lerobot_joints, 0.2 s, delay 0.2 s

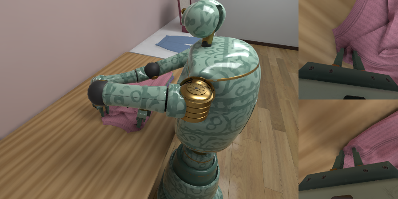R joints 70 -19 -49 31 69 -107 96, 565 56 22, 0 1 -100, -36 -93 -1, 26. L joints 99 13 -123 123 86 -84 159, 346 61 23, 20 7 -98, 29 -96 -1, 27. Torso joints 302. Base. Camera 57 703 725, 27 -75 -61, -94 -35 2
{"right_j1.pos": 70.4, "right_j2.pos": -19.0, "right_j3.pos": -49.4, "right_j4.pos": 31.1, "right_j5.pos": 69.3, "right_j6.pos": -107.1, "right_j7.pos": 95.8, "right_grip.pos": 23, "left_j1.pos": 99.1, "left_j2.pos": 12.9, "left_j3.pos": -123.1, "left_j4.pos": 122.9, "left_j5.pos": 86.0, "left_j6.pos": -84.3, "left_j7.pos": 159.4, "left_grip.pos": 24, "t1.pos": 302.2, "forward.pos": 0.0, "left.pos": 0.0, "turn_left.pos": 0.0}

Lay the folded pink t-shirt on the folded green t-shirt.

{"right_j1.pos": 75.5, "right_j2.pos": -23.6, "right_j3.pos": -52.2, "right_j4.pos": 18.8, "right_j5.pos": 70.7, "right_j6.pos": -100.4, "right_j7.pos": 90.3, "right_grip.pos": 47, "left_j1.pos": 99.5, "left_j2.pos": 15.7, "left_j3.pos": -123.9, "left_j4.pos": 126.1, "left_j5.pos": 83.8, "left_j6.pos": -84.2, "left_j7.pos": 160.2, "left_grip.pos": 47, "t1.pos": 300.9, "forward.pos": 0.0, "left.pos": 0.1, "turn_left.pos": 0.0}
